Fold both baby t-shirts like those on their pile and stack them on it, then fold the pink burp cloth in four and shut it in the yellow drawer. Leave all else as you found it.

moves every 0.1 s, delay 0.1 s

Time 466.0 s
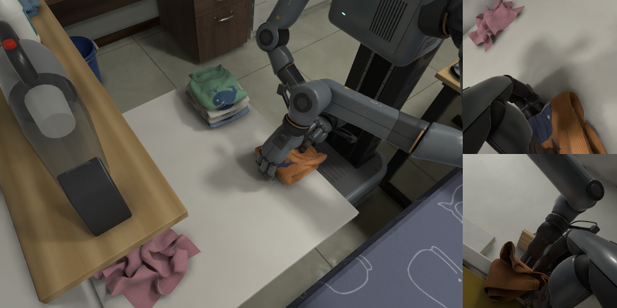C555 R552691382431531435478405478016t517525624i524554621m506560623r486560621e538670483 L532685369520597516576474560055t516489623i527417624m506417624r484417621e624630334

Rm500498500r500497500
Rt502531490i500496499m500498500
hold
Rt503532490m500498500r500498499
Ri500496499
Ri500495498m500498499r500497500
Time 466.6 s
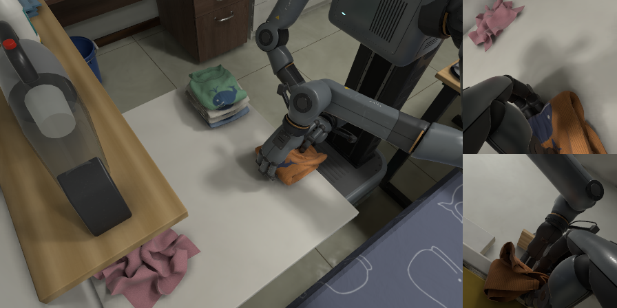C555 R552691382431531434477405478013t517525625i524552622m506557623r486558621e537669483 L532686369520597516576474560055t516489623i527417624m506417624r484417621e624630334

Rt503533489m500497499
Ri500495498
Rr500498499
Ri500495498 L500498501t500501500i500499500m500499500r500499500
Rt503534489r500498499 L500494500
Ri500494498 L499491499499500500500t500501500
L497489498499500501500
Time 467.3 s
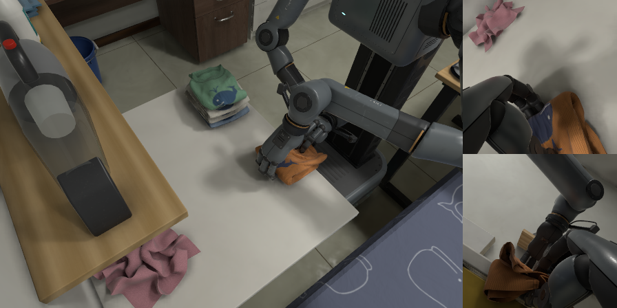C555 R552691382431531434477405478012t517525625i524552622m506556622r487556621e537669483 L532685369520597517576474560056t516489623i527417624m506417624r484417621e624629334

Rm500498500r500497500 L496487497499500502500t500502500i500499500m500499500r500499500
L495486495498500502500
Rt503535488m500497499 L495485494498500502500i500498500m500498500r500498500
Ri499493498 L494483492498500502500
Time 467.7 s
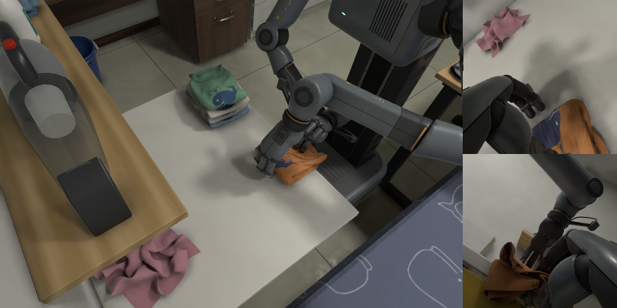C555 R552691382431531434477405478012t517525625i524552622m506555623r487556622e537669483 L531679367518597515576477560058t516491623i527416624m506416624r484416621e624627334

L494480487497503503500t501502500i500498500m500498500r500497500
Rr500497499 L496477478496506505500m500498500
Rt503536488 L498476469496509506500t500504500i500497500m500497500r500497500
L500476462496512507500t500503500
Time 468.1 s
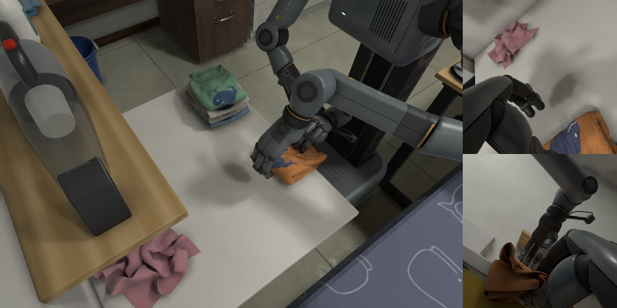C555 R552691382431531434477405479011t517525625i524551623m506555623r487555622e537669483 L528672362515598511579482559061t517492623i527414624m506414624r484414621e626623332

Rm500497499 L502477459496513507500t500503500i500497500m500497500r500497500
Ri499493497r500497499 L503480459497512507500
L502484462497510506500t500503500i500497500m500497500r500497500
Rt503537488 L502488467498508505500e518485500
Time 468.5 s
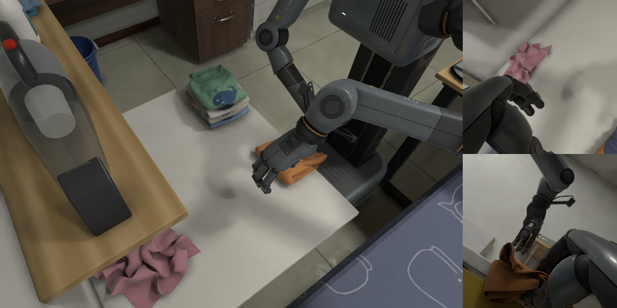C555 R552691382431531434478405479011t517525626i524551623m506554623r487555622e537669483 L528662343505600503590494543068t517496623i527411624m506410624r484410621e638615330

L502491470498507505500t500503500i500497500m500497500r500498500e514485500
Rr500497499 L503493472498506504500e515490501
Rt503537487i499492497m500497499 L504494473499504504500t500503500i500498500m500498500r500498500e511493501
Rr500496499 L504494475499504503500
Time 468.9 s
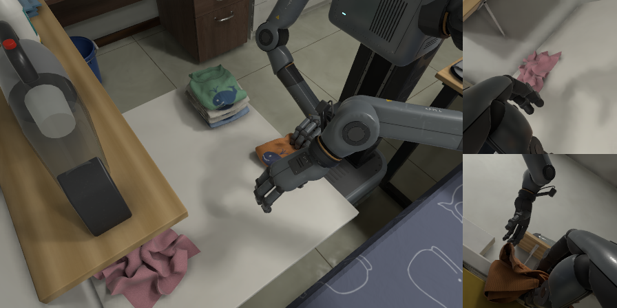C555 R552691382431531434478405479011t517525626i524551623m506554623r487554622e537669483 L529658329498600499595502532074t517499623i528408625m506407624r483408621e644610330

Rt503538487 L504496478499503503500t500502500i500498500m500498500r500498500
L503497480499503503500
Rm500497499 L503499485
L502499492
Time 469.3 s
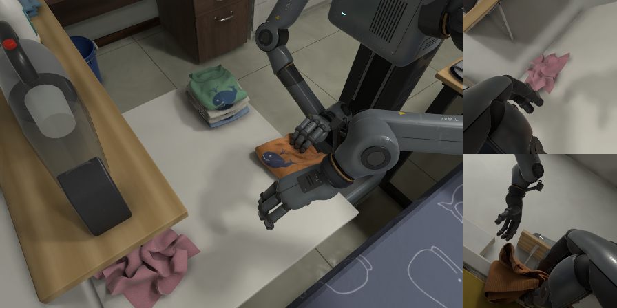C555 R552691382431531434478405479011t517525626i524550623m506554623r487554622e537669483 L531656319494600498596506527079t517501623i528406625m506405624r483406621e648607331

hold
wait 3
R500496501
R501496502
R502495503
